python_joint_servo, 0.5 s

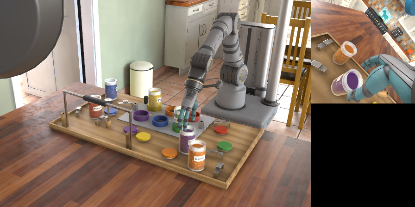R joints 13 16 16 95 -11 33 9, 571 19 123, 0 -1 -100, 100 -1 0, 69, tips 13 -1 104, 20 80 105, 5 80 105. Torso joints 534. Base. Camera 1581 474 705, -78 -46 -42, -51 86 2
arm.servo_j([0.225, 0.283, 0.287, 1.661, -0.187, 0.570, 0.153])
arm.gripper.move(0.069)
arm.move_thumb(0.013, -0.001, 0.104)
arm.move_index(0.020, 0.080, 0.105)
arm.move_middle(0.005, 0.080, 0.105)
torso.move(0.534)
base.move(0.000, 0.000, 0.000)

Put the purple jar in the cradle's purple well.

arm.servo_j([0.204, 0.327, 0.260, 1.731, -0.224, 0.456, 0.188])
arm.gripper.move(0.055)
arm.move_thumb(0.013, 0.007, 0.105)
arm.move_index(0.020, 0.077, 0.106)
arm.move_middle(0.005, 0.076, 0.105)
